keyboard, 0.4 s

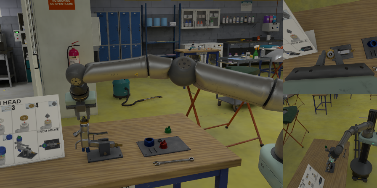R -244 346 956, -9 87 49, 98 0 18, 28. Base. Camera 1383, -1 26 97, 100 2 0

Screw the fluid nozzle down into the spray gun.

> q28
